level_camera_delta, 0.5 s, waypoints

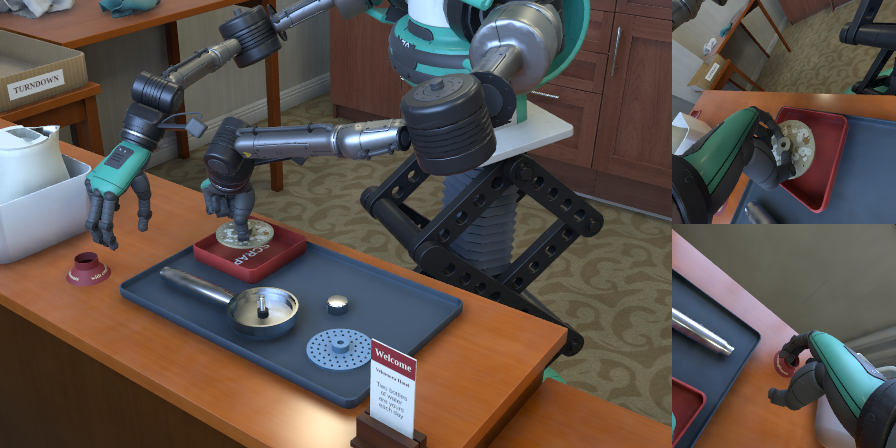R -332 618 1140, -2 100 1, -59 0 -81, 50, tips 15 14 124, 24 80 125, 7 79 125, -10 40 66, -21 39 60. L -154 633 1157, 0 100 0, 18 0 -98, 8, tips 18 -31 107, 17 -64 108, 6 -45 62, -10 -43 56, -22 -42 51. Base. Camera 680, 0 47 88, 100 1 0

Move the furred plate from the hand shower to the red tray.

R501500499500500500501t500499500i501500500m500500500r500500500l500500500 L498503507500500500492t503473482i507528479m500501500r500500500l500500500 B500500500
